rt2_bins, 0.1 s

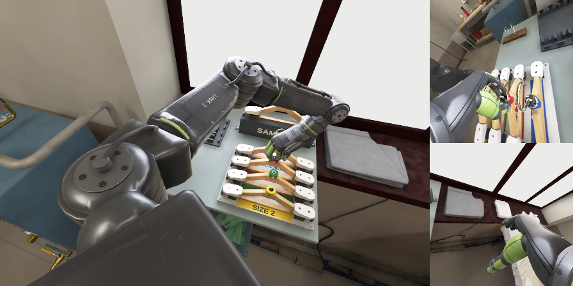R 578 -114 400, 0 0 -100, 100 0 0, 96, tips 15 -12 123, 21 106 124, 4 106 125, -13 107 122, -28 104 102. L 487 270 123, 0 0 -100, 93 -37 0, 23, tips 19 -27 124, 25 -67 125, 6 -63 124, -10 -43 56, -22 -42 51. Base. Head 54 48. Camera 72 64 643, 39 54 -74, 81 -59 0

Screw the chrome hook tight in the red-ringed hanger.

0 128 128 128 128 128 128 0 128 128 128 128 128 128 128 128 128 128 128 128 128 128 128 128 128 132 128 128 128 104 127 131 128 127 126 128 128 124 128 128 129 130 128 128 129 128 128 128 128 128
